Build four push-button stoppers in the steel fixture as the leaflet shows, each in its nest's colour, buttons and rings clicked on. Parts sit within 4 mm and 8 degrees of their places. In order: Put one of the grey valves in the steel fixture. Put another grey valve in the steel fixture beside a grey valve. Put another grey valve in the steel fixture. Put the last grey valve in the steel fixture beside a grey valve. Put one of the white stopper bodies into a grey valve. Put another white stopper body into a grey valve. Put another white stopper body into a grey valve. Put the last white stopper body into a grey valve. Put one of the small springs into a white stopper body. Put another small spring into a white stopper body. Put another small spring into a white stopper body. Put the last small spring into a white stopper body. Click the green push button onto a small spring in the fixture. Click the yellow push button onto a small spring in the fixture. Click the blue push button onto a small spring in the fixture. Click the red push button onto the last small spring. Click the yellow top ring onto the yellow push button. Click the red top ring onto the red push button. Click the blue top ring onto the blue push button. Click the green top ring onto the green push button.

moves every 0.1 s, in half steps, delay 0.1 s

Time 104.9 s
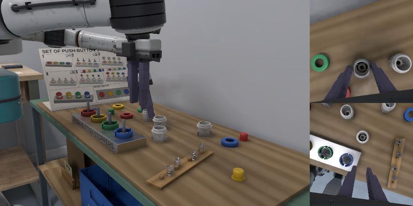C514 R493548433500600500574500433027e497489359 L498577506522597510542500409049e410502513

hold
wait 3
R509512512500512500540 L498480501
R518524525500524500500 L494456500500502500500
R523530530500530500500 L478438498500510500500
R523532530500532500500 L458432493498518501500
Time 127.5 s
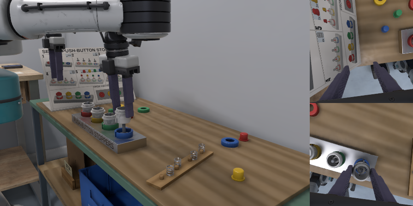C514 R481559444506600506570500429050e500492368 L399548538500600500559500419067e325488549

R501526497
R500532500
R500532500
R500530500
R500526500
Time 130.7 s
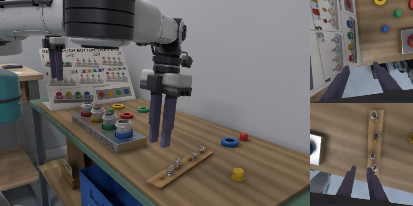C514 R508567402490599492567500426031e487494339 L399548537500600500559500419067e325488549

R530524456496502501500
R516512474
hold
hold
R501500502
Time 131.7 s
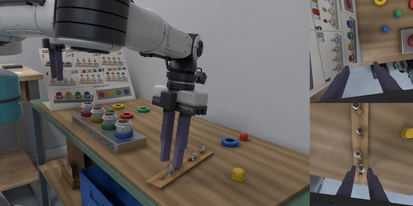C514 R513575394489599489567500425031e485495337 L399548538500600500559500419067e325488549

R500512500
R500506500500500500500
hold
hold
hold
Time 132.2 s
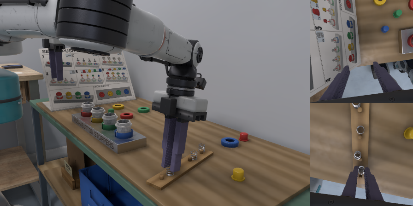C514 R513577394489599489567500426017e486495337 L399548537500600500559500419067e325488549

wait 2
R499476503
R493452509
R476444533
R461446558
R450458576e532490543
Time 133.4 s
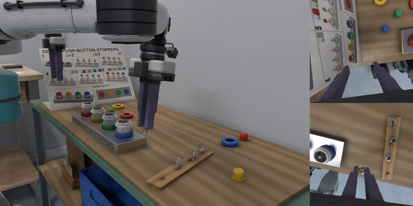C514 R496559421489599489567499426017e495492354 L399548537500600500559500419067e325487549

R445476584e522486584
R448480576
R462500556
R478518532
R493516514
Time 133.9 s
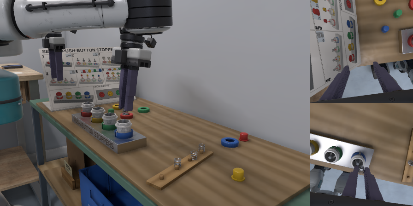C514 R482555442489599489567499426017e501489375 L399548538500600500559500419067e326488549

R497506503
hold
hold
R502500499
hold
R502500499
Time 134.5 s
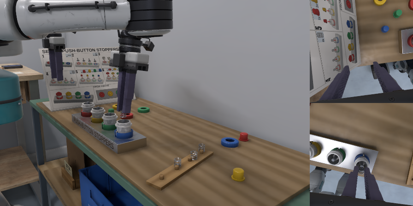C514 R481557444489599489567500426017e501490377 L399548537500600500559500419067e326488549

hold
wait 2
R500514500
R500526500
R500530500
R500526500
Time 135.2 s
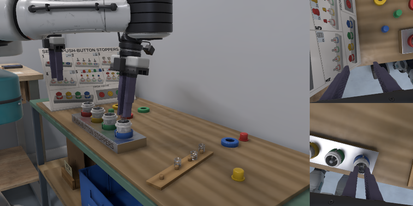C514 R481561444489599489567500426017e501492377 L399548537500600500559500419067e325488549

R500514500
R500504500
hold
hold
R500500500501500502514
hold
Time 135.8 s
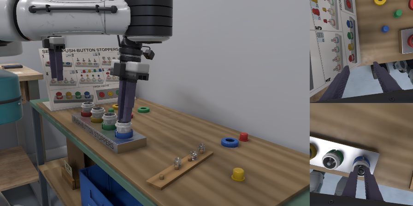C514 R481564443489599489567500426017e501493377 L399548538500600500559500419067e325488549

hold
hold
R500496500
R501480497
R506462493
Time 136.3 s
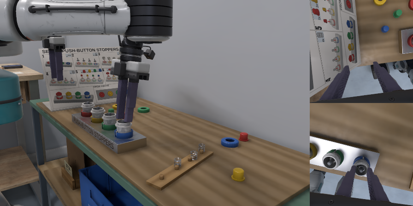C514 R481563443488599490567500426031e501493376 L399548538500600500559500419067e325488549

R525466475501502497500
R544482455502504495500
R557506443504504494500
R561524437504506494500
R562532435504506494500e475504426
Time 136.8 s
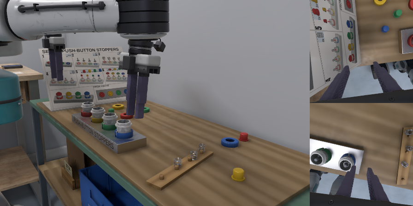C514 R491559433491599493565500424031e499492365 L399548537500600500559500419067e325488549

R564532434504504494500
R565530436506504493500
R563530436504506494500
R561530437503506492500
R558528441503504492500
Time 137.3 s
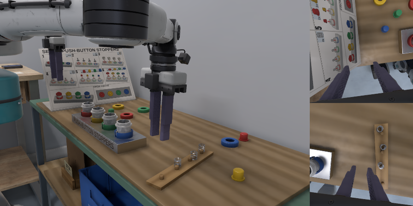C514 R509567415496600498561501421031e491494346 L399548537500600500559500419067e325488549

R549522449502502495500
R537516462503502497500
R518510480501502497500
R506504493
hold
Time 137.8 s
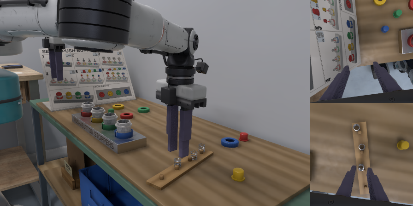C514 R519572404499600500559500419031e486494337 L399548537500600500559500419067e325488549

hold
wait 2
R499498503
R497498503
hold
hold
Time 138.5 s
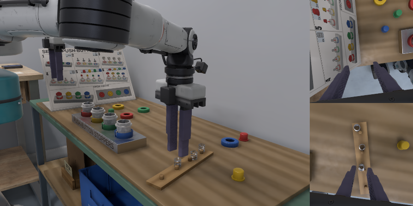C514 R518572405500600500559500419031e486494338 L399548538500600500559500419067e325488549

hold
R500512500
R500524500
R500526500
R500520500500500500469
R500512500
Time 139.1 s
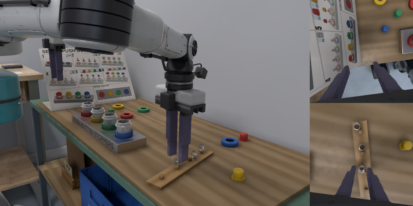C514 R518576405500600500559500419031e486495338 L399548537500600500559500419067e325488549

hold
hold
hold
hold
hold
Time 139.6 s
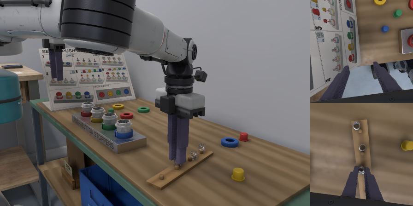C514 R518577405500600500559500419017e487495338 L399548537500600500559500419067e325488549

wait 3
R501502497
hold
hold
R500500500
hold
R500496500
R500476500
R499452503
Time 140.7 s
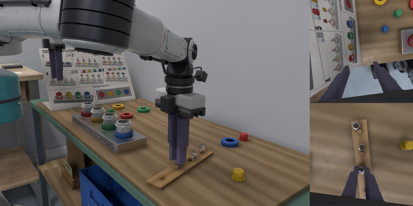C514 R518577404500600500559500419017e486495338 L399548537500600500559500419067e325488549

R490428513
R479418523
R462430545
R446450564e525486537 Le502500499
R435472575
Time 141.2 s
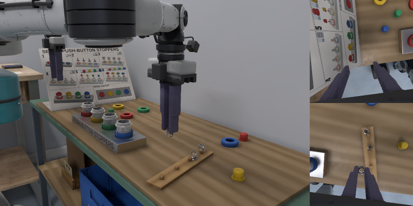C514 R510557414500600500559500419017e489492342 L399548537500600500559500419067e326488549

R430488579
R428498580
R431498581
R431496581e529492579
R431496581e525490585
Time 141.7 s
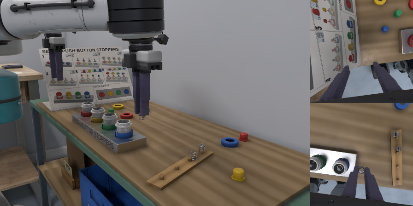C514 R493555434500600499559499419017e497491357 L399548537500600500559500419067e326488549

R431498581e520492593
R431498581e513492598
R431496581
R430496579
R430496579
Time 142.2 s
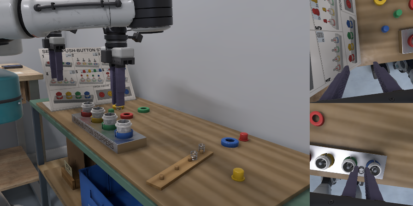C514 R472554459500600499559499419017e501488391 L399548538500600500559500419067e326488549

R430498579
R434498578
R442500570
R459512548
R476524527
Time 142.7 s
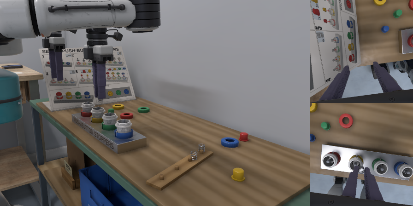C514 R456554477500600499559499419017e496488413 L399548538500600500559500419067e326488549

R489520511
hold
hold
hold
R502514499
R502526499
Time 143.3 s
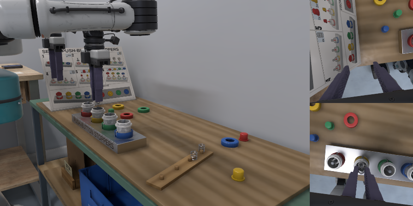C514 R454557480500600500559500419017e495490417 L399548537500600500559500419067e325488549

R502530499
R501528502502500499500e500506500
R501518502
hold
hold
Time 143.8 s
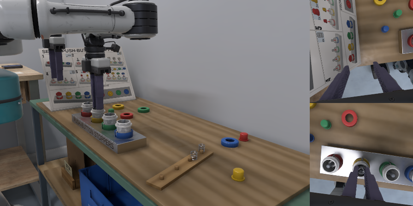C514 R454564480500600500559500419017e495492417 L399548538500600500559500419067e325488549

hold
R500498500500500500514
hold
R500500500
hold
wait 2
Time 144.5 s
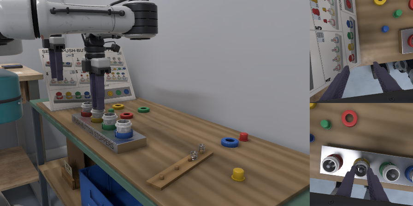C514 R454564480500600500559500419031e495492417 L399548537500600500559500419067e325488549

R500486500
R501464497
R517450489
R543450472500502500500
R567468458
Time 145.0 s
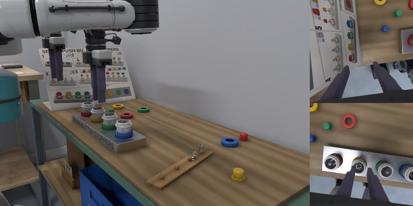C514 R457556478500600501559500419031e496489415 L399548538500600500559500419067e325488549

R583498448498502501500
R588518446498504501500
R590524445
R590524445499504498500
R592524444499504498500
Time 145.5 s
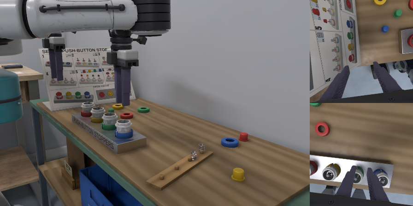C514 R480557463499600500557501418031e501490393 L399548537500600500559500419067e325488549

R589524443
R589524443500502500500e496504435
R590524445499504498500
R590522445499504498500
R590524445
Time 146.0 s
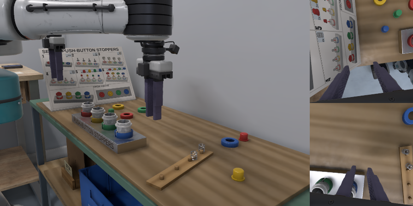C514 R505564448500600500554500416031e501493374 L399548537500600500559500419067e325488549

R590524445500504500500
R590522445499504498500
R588522446499504498500
R578520452
R564516462499502498500
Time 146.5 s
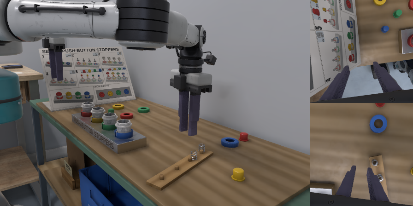C514 R530570432499600500551501414031e499495365 L399548537500600500559500419067e325488549

R542510475
hold
R504500499
R500500500
hold
R500506500
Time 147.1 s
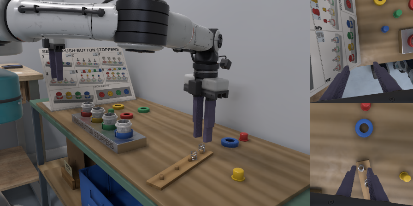C514 R537572428500600500551500414031e499496364 L399548538500600500559500419067e325488549

R500516500
R500524500
R500524500
R498516501500500500469
R500508500e500494500
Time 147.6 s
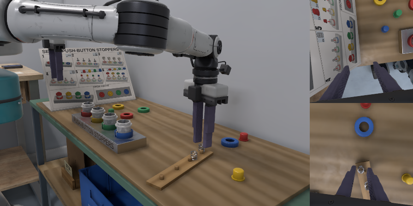C514 R537576427500600500551500414031e499498364 L399548537500600500559500419067e325488549

hold
hold
hold
R500500500
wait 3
R498476501
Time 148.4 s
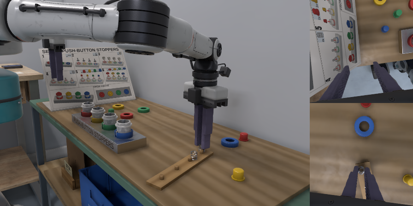C514 R537577427500600500551500414018e499497364 L399548537500600500559500419067e325488549

R493450505
R475434518
R451436534
R432456551
R418478560
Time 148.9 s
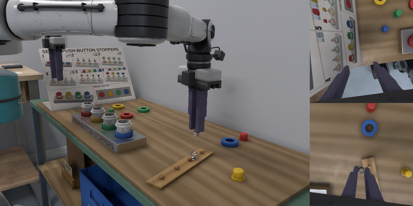C514 R530563433501600500551500414018e499493365 L399548537500600500559500419067e325488549

R411488563
R409490564
R411490563e506490547
R411492563
R412490565
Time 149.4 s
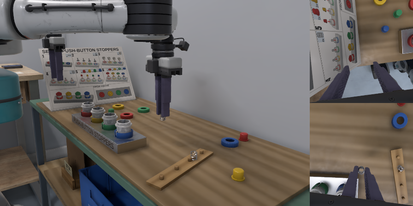C514 R508560449501600500551499414018e501492374 L399548537500600500559500419067e325488549

R412490565
R411490563
R411492563
R414492564e488492580
R414490564e483488582
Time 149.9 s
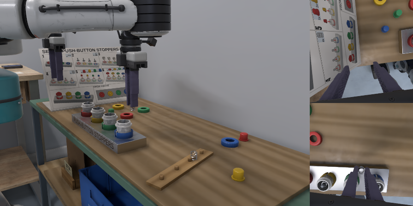C514 R483558467501600499551499414018e501491395 L399548537500600500559500419067e326488549

R411490563e477488582
R411490563e469490585
R411490563e466496582
R414488564
R416492561
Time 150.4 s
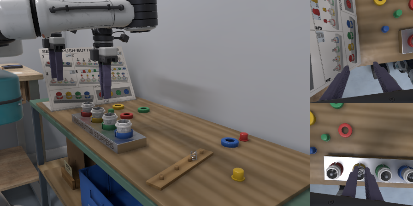C514 R458555485500600499551499414018e494488419 L399547538500600500559500419067e326488549

R423496556
R445508541
R468522523
R488518509
R498506501
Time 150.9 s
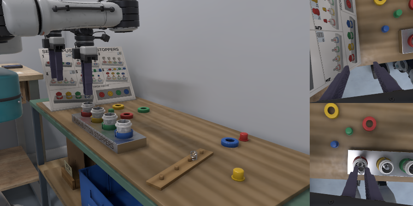C514 R441556498500600499551499414018e483488436 L399548537500600500559500419067e325487549

R500502500
hold
hold
R502508499
R502518499
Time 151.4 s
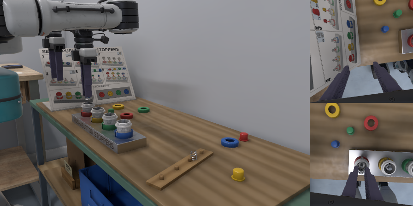C514 R441558498500600500551500414018e482489436 L399548537500600500559500419067e325487549

R502522499
R500522500
R500520500
R500518500
hold
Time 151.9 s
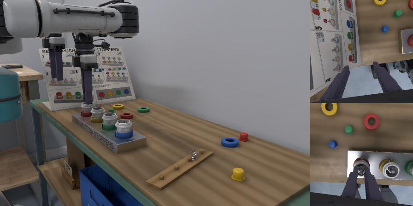C514 R441563498500600500551500414018e483492436 L399548537500600500559500419067e325487549

hold
R500500500
hold
R500500500500500500513
hold
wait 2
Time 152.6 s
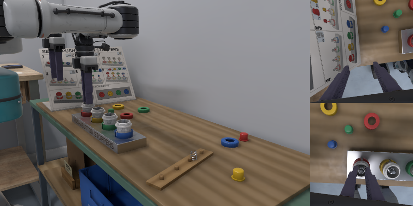C514 R441564498500600500551500414030e483492436 L399548537500600500559500419067e325487549

R500496500
R501476497
R510456492
R535458469
R559470447
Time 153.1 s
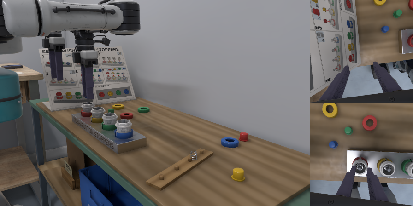C514 R444557495500600500551500414031e486489432 L399548538500600500559500419067e325487549

R574488432
R579502428
R580508425
R580508425
R580506425
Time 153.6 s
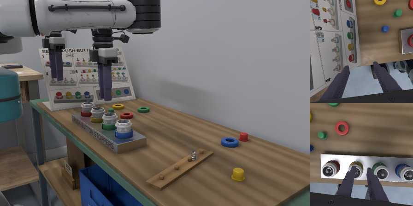C514 R466556475500600501551501414031e499489407 L399548537500600500559500419067e325487549

R580506425
R581508427
R581508427
R580508425
R581506427e494496414
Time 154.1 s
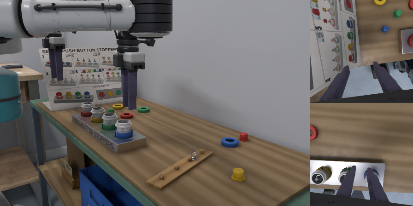C514 R488558454500600500551500414031e502491380 L399548537500600500559500419067e325487549

R581506427
R581506427
R580508425
R580508425
R581506427
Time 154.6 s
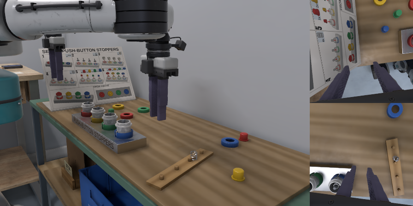C514 R511560433499600500551501414031e498492359 L399548537500600500559500419067e325488549

R581510427
R576522431
R566536439
R544548459
R522552480e498504494
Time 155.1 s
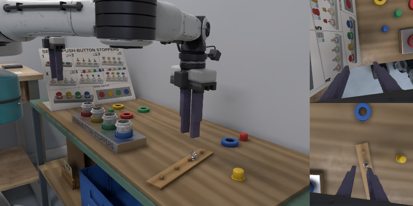C514 R528566417499600500551500414031e494494351 L399548537500600500559500419067e325488549

R507534495
hold
hold
hold
R500512500
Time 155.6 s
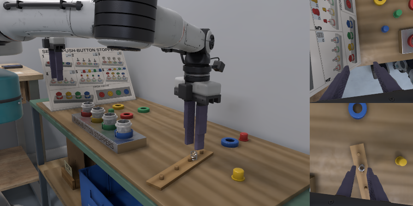C514 R530572415500600500551500414031e494495350 L399548537500600500559500419067e325488549

R500522500
R499524498
R500520500502500499469
R500512500
R500506500500500500500
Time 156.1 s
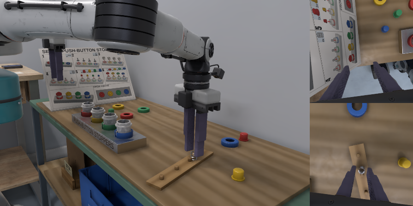C514 R530577415500600501551500414031e494496351 L399548537500600500559500419067e325488549

hold
hold
hold
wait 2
R498476501 L520508496500498500475
R491452506 L542518492500496500500
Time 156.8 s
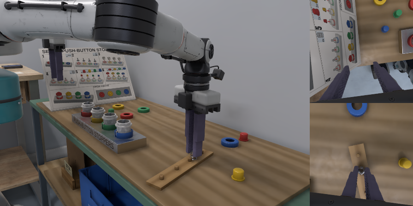C514 R530577415500600500551500414018e494496350 L400548537500600500559500420067e327488550

R472446522 L559528487500494500500
R448448538 L576534485500492500500
R430460551 L584536484500492500500
R420472559 L588538483501492497500
R416476561 L588540483501490497500
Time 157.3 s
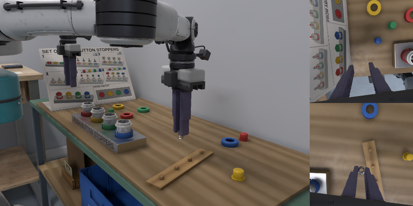C514 R519565423501600500551500414018e495494352 L417555534499600500564501423042e345490552

R416476561 L590538482501490497500
R418476560e515484550 L590538482501492497500
R418476560 L588538483501492497500
R416476561 L586538483501490497500
R416478561 L582536485501492497500
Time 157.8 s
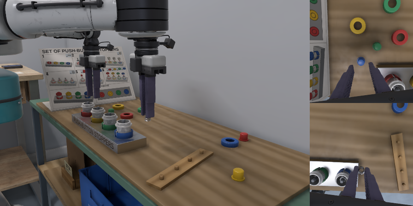C514 R496558440501600500551500414018e499491365 L441566529499600500570501429042e369495547

R416478561 L568530488499494498500
R418478560e506482580 L552522490499496498500
R421486557 L528510495501498497500
R430498551 L509502501
R453518534
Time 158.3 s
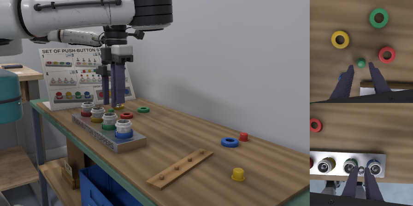C514 R474552457501600500551499414018e502487387 L457574525499600500574501433042e384499540

R478534515
R495526504
hold
hold
hold
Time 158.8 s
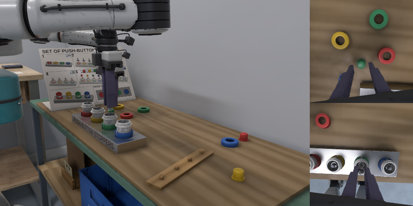C514 R467557462500600500551500414018e501489394 L457573525500600500574500433042e384499540

R500512500 L500514500
R500526500 L500530500
R500530500 L500534500
R500528500 L500528500500500500470
R500516500 L500516500
